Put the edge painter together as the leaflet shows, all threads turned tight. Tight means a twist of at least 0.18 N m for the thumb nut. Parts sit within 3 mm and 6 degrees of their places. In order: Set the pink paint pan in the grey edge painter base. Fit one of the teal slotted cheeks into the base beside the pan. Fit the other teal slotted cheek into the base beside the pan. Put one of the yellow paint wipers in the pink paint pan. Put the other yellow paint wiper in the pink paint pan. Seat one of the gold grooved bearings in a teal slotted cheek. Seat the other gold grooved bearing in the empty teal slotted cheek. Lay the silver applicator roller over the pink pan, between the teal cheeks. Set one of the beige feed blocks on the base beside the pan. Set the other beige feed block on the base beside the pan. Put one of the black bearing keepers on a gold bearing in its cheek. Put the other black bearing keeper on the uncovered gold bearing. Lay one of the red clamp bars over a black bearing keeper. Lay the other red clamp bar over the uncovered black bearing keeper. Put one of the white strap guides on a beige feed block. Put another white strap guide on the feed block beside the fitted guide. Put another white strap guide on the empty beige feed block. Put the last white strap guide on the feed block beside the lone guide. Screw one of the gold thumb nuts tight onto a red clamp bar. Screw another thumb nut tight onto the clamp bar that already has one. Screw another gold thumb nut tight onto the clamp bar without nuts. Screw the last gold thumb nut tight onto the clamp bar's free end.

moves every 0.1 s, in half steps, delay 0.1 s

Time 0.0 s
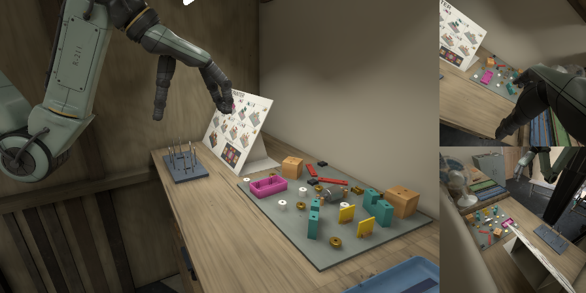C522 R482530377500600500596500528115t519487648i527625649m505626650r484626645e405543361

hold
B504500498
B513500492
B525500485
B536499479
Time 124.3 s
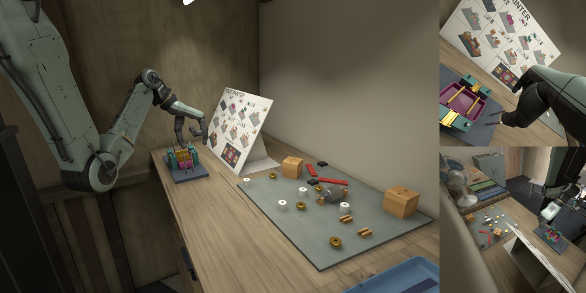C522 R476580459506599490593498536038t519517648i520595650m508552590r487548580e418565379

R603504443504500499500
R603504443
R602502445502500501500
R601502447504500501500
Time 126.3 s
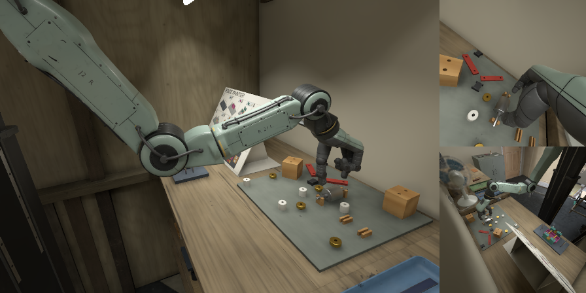C522 R574592404499600500593501538038t519517648i520595650m508552590r487548580e465551374

hold
hold
hold
hold
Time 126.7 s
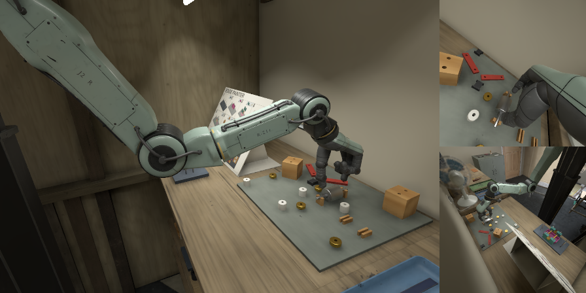C522 R574593404500600500592500538038t519517648i520595650m508552590r487548580e465551374

R499506502500502500500t500503500i500497500
R499516502t500505500i500495500
R500524500
R500526500t500504500i500495500
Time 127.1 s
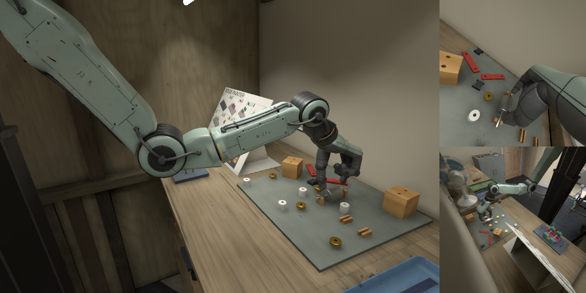C522 R574597405500600500593500537032t520521648i520591650m508552590r487548580e464551374

R500520500t500503500i500495500
R498514499t500503500i500495500
Rt500503500i500495500
Rt500503500i500495500
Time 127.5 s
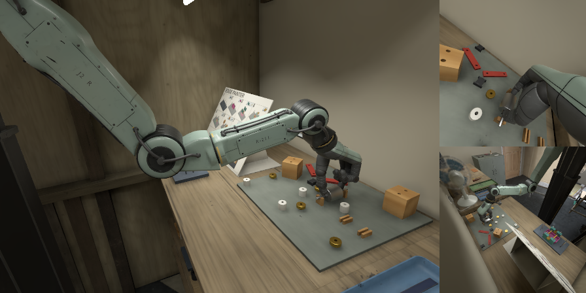C522 R574599405500600500593500537026t519524648i520586650m508552589r487548580e464552374

R500502500t500503500i499500500
Rt500504500i500495499
Rt501515497i502484496m500500497r500500497
Rt502525494i504474493m500499496r500500496
Rt503528492i505471491
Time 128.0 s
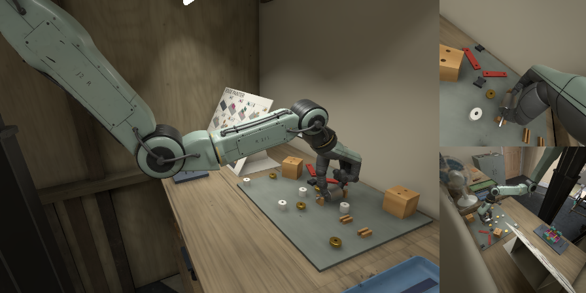C522 R574600405500600500593500537023t520526648i520584650m508552587r487548577e464552374

Rt503529492i505470491m500500496r500500497
Rt502528492m500500496r500500497
Rm500500496r500500497
R499500502m500500496r500501497
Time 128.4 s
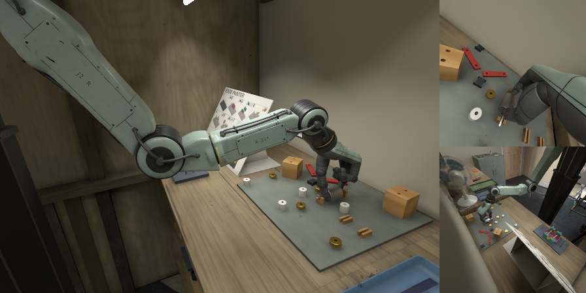C522 R574600404501600500593499537022t520527648i520584650m508552583r487548574e464552374

R499488502m500500496r500501497
R497474503
R482458509t502527493m500501497r500501497
R458448520501500498500
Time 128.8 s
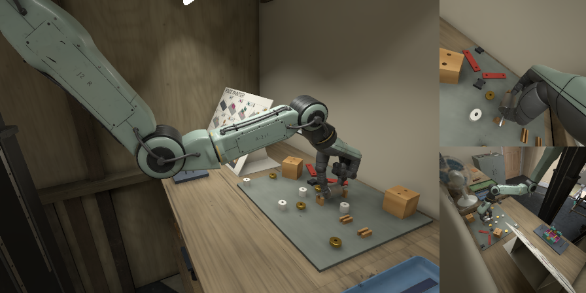C522 R572595405500600500593500537022t519527648i520584650m508552578r487550570e463552374

R430454534
R411462543501500498500m500502499r500502498
R400472550
R397480551502500501500
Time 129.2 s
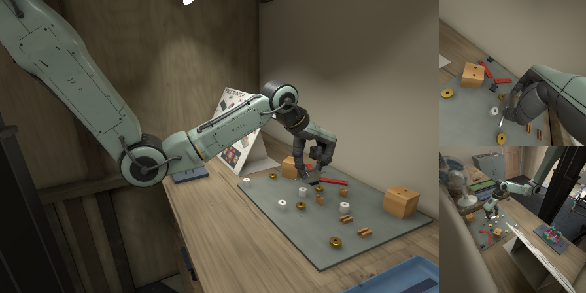C522 R554586414503600500593497537023t519527648i520584650m508554576r486552567e449559376

R399484553502500501500
R399486553501498498500
R398488555
R398488555
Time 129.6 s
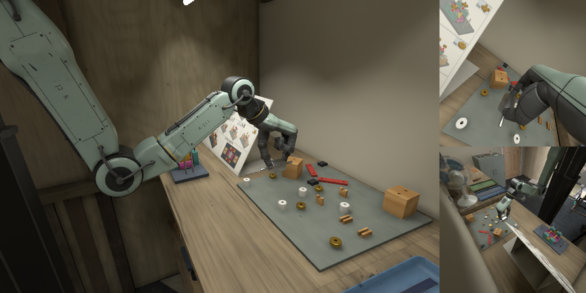C522 R532583426505600501593495537023t519527648i520584650m508554576r487552567e433564375

R399486558502500501500
R401486560503500499500
R401488560
R403488561501498498500
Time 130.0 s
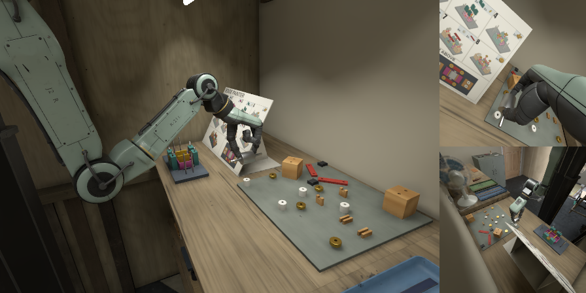C522 R510580439506600502593494537023t519527648i520584650m508554576r487552567e422565373

R404486564
R403486565502498501500
R404486568502498501500
R406488569503498499500
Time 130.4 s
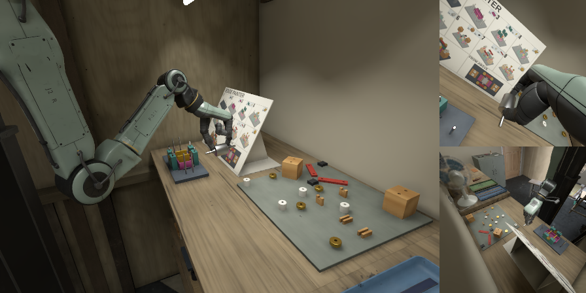C522 R489577453508600503592492538023t519527648i520584650m508554576r487552567e418566373

R408488569
R408490571
R407496573500500500500
R410506570501500498500
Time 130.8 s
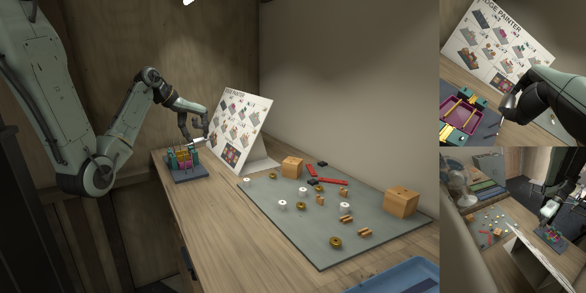C522 R468576468510599503592490538023t519527648i520584650m508554576r487552567e416565380

R423520561503498499500
R438534547
R464544528
R486546512
